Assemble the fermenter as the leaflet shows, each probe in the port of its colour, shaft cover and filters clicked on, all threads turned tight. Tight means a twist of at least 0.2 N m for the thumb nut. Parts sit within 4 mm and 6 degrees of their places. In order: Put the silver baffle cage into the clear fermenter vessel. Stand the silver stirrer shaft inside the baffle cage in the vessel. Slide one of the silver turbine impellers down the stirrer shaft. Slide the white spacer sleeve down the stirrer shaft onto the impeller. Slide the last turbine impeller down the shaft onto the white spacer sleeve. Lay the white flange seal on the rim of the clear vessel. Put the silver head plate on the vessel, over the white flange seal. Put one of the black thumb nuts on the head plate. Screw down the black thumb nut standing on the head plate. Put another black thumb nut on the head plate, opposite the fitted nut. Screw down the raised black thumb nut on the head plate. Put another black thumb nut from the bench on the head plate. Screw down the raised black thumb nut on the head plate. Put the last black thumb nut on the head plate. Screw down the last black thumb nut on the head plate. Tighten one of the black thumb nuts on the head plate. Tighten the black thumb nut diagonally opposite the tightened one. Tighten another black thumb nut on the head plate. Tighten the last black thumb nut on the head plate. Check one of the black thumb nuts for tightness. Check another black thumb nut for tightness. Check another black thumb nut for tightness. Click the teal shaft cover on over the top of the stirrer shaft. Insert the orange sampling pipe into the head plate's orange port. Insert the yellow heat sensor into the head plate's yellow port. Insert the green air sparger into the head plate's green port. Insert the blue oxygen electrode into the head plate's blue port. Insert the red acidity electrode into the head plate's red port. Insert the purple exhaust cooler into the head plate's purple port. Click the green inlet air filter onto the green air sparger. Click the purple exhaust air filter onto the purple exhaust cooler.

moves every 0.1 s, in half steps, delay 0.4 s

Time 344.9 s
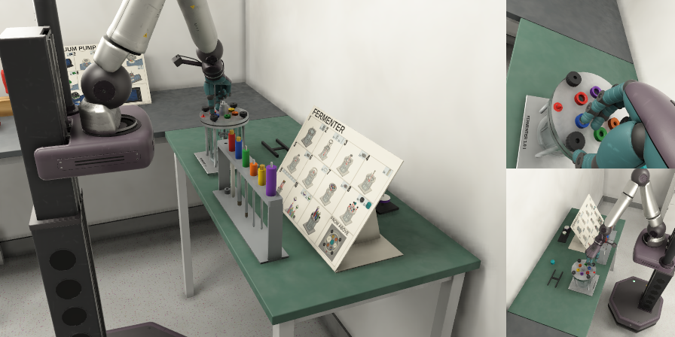C526 R468623617500600500515500599032t515523625i523570626m506570625r490540566l479539560e454502536

R498498496498576499500e456494544
R498498496498574499500
R498500493498570499500
R498500493498564499500
R498500496499550502500
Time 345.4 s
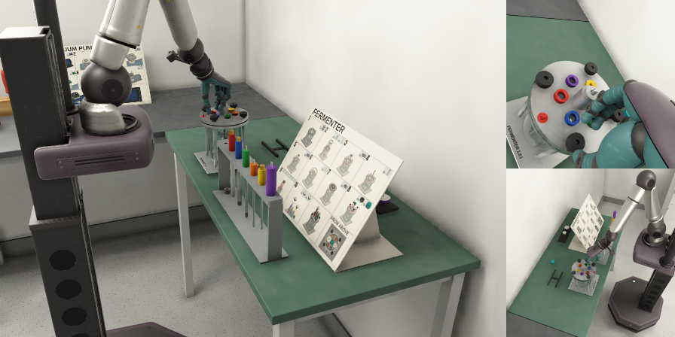C526 R468623617500600500561500579032t515523625i523570626m506570625r490540566l479539560e441498546

R497500497500532500500
hold
hold
hold
hold
